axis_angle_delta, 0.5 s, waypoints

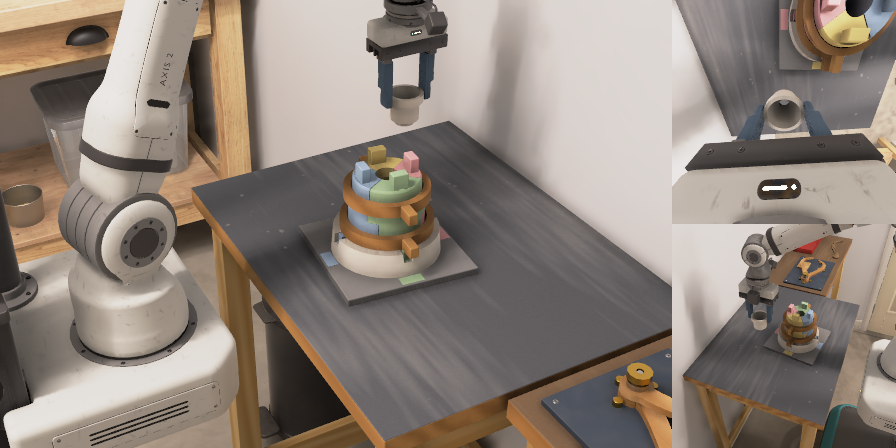R 543 121 182, 0 0 -100, -100 0 0, 55. Camera -164 -1023 832, 38 74 -55, 89 -46 -1

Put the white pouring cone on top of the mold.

position: -7.1 -8.6 5.2; rotation: -0.75 0.65 -0.04 0.2; gripper: 5.0
